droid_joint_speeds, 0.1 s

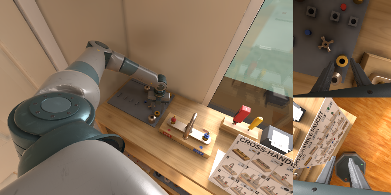R joints 103 58 -95 130 -82 90 -54, 463 -276 407, 0 0 -100, -82 -58 0, 40. L joints 68 58 -104 94 -106 59 -97, 535 414 59, 0 0 -100, 64 -77 0, 49. Torso joints 873. Base. Head 47 48. Camera 109 58 816, 45 49 -75, 73 -68 0

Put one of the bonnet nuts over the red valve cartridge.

[0.00, 0.00, 0.00, 0.00, 0.00, 0.00, 0.00, 0.69, -0.09, -0.08, -0.02, -0.14, -0.02, -0.11, -0.02, 0.62, 0.000, 0.000, 0.000, 0.00, 0.00, 0.00]
